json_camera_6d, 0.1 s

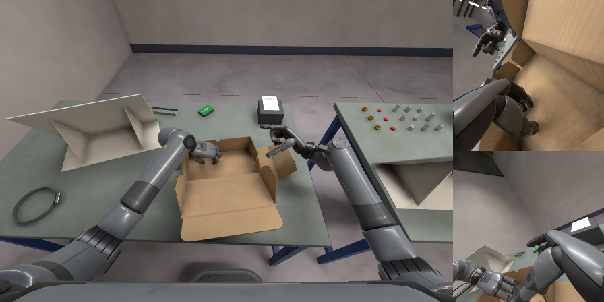R 149 -40 675, -97 18 14, -9 -89 44, 70, tips 17 -13 122, 29 103 124, 6 44 75, -13 40 66. L -77 45 777, -1 43 90, -99 11 -6, 30, tips 17 -23 124, 25 -68 124, 6 -70 125, -15 -70 121. Base. Head 0 52. Camera 660, 0 -62 -79
{"right": {"position": [0.149, -0.040, 0.675], "rotation": [-0.207, -0.419, -0.884, -0.094, -0.891, 0.445], "gripper": 0.070, "thumb": [0.017, -0.013, 0.122], "index": [0.029, 0.103, 0.124], "middle": [0.006, 0.044, 0.075], "ring": [-0.013, 0.040, 0.066]}, "left": {"position": [-0.077, 0.045, 0.777], "rotation": [0.124, 0.896, -0.425, -0.992, 0.110, -0.058], "gripper": 0.030, "thumb": [0.017, -0.023, 0.124], "index": [0.025, -0.068, 0.124], "middle": [0.006, -0.070, 0.125], "ring": [-0.015, -0.070, 0.121]}, "base": [0.000, 0.000, 0.000], "head": [-0.001, 0.908]}

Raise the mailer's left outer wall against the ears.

{"right": {"position": [0.165, -0.046, 0.676], "rotation": [-0.249, -0.283, -0.926, -0.160, -0.931, 0.327], "gripper": 0.070, "thumb": [0.016, -0.012, 0.122], "index": [0.029, 0.105, 0.124], "middle": [0.006, 0.044, 0.075], "ring": [-0.013, 0.040, 0.066]}, "left": {"position": [-0.079, 0.051, 0.784], "rotation": [0.123, 0.894, -0.431, -0.992, 0.105, -0.065], "gripper": 0.030, "thumb": [0.017, -0.023, 0.124], "index": [0.026, -0.071, 0.125], "middle": [0.006, -0.070, 0.125], "ring": [-0.015, -0.070, 0.121]}, "base": [0.000, 0.000, 0.000], "head": [-0.001, 0.908]}
